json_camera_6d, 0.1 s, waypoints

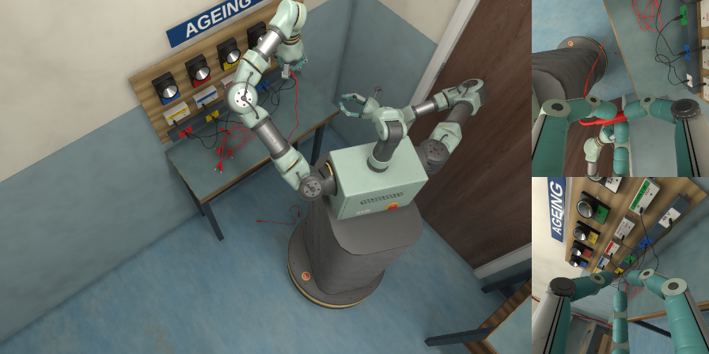R 331 -328 1568, -90 -37 22, 3 45 89, 22, tips 0 -19 146, 16 9 146, -16 9 146. L 80 -368 1293, 3 45 89, -72 -61 33, 12, tips 0 13 131, 11 -7 131, -14 -6 131. Base. Camera 2298, -3 -45 -89
{"right": {"position": [0.331, -0.328, 1.568], "rotation": [0.433, -0.811, 0.392, 0.031, 0.448, 0.893], "gripper": 0.022, "thumb": [0.000, -0.019, 0.146], "index": [0.016, 0.009, 0.146], "middle": [-0.016, 0.009, 0.146]}, "left": {"position": [0.080, -0.368, 1.293], "rotation": [-0.691, 0.653, -0.308, -0.722, -0.609, 0.329], "gripper": 0.012, "thumb": [0.000, 0.013, 0.131], "index": [0.011, -0.007, 0.131], "middle": [-0.014, -0.006, 0.131]}, "base": [0.000, 0.000, 0.000]}

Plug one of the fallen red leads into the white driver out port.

{"right": {"position": [0.332, -0.328, 1.568], "rotation": [0.436, -0.810, 0.392, 0.032, 0.449, 0.893], "gripper": 0.021, "thumb": [0.000, -0.019, 0.146], "index": [0.016, 0.009, 0.146], "middle": [-0.015, 0.009, 0.146]}, "left": {"position": [0.081, -0.368, 1.293], "rotation": [-0.697, 0.650, -0.302, -0.716, -0.611, 0.336], "gripper": 0.000, "thumb": [0.000, 0.012, 0.130], "index": [0.007, -0.008, 0.129], "middle": [-0.008, -0.003, 0.127]}, "base": [0.000, 0.000, 0.001]}
